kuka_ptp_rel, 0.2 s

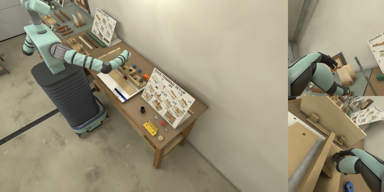R joints 48 55 -57 76 115 -67 -37, 496 -272 73, -5 -14 -99, 30 94 -14, 0, tips 28 65 80, 29 83 106, 5 34 54. L joints -34 22 42 106 112 -16 -43, 251 616 175, 78 14 -61, -46 -53 -71, 60, tips 12 -3 104, 18 -76 105, 4 -76 105. Torso joints 326. Base. Camera -139 -1324 1182, 39 46 -80, 76 -65 0

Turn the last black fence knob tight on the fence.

R: PTP_REL {A1 -2.13, A2 2.76, A3 0.86, A4 2.63, A5 0.53, A6 0.56, A7 -0.98}
R: SET_index({index_x -3.3, index_y 3.9, index_z -2.5})
L: PTP_REL {A1 -0.18, A2 -0.27, A3 0.14, A4 0.33, A5 0.11, A6 -0.11, A7 -0.10}
L: GRIP(60.6)
SET_base({forward 0.2, left 0.1, turn_left 0.05})
